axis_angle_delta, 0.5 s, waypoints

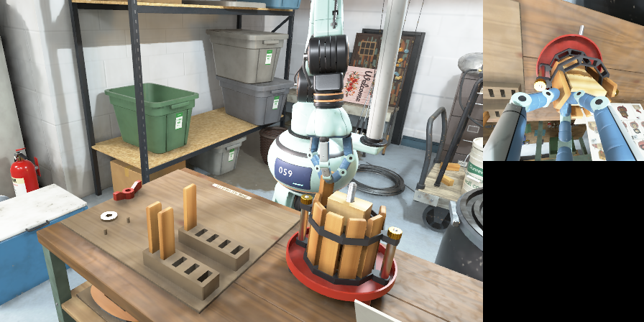R 450 271 224, 6 18 -98, 33 93 19, 7, tips 0 -15 145, 5 8 144, -7 8 144. Base. Camera 1121 528 549, -74 -54 -39, -60 80 4

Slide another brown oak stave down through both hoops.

position: 0.0 0.2 -1.7; rotation: 0.80 -0.59 -0.10 0.5; gripper: 0.0; thumb: 0.0 1.4 -0.7; index: -1.1 -1.1 -0.9; middle: 1.0 -1.0 -0.8
base: 0.0 0.0 0.0
